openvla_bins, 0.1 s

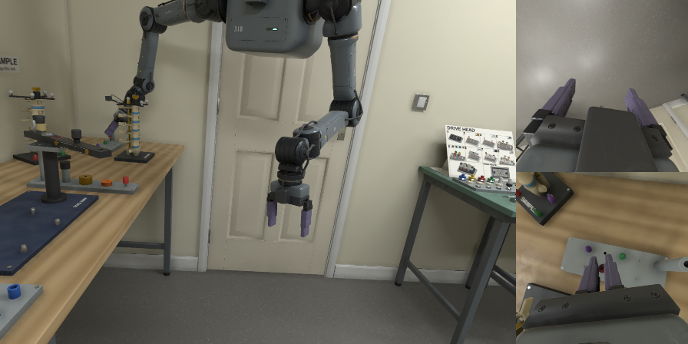R -707 -188 1432, -60 80 -2, -44 -31 84, 14. L 82 148 829, -2 97 23, -80 -16 58, 94. Base. Camera 1213, 11 -95 -29

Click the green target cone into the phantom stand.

147 124 129 128 134 129 1 128 128 128 128 128 128 255 128 128 128
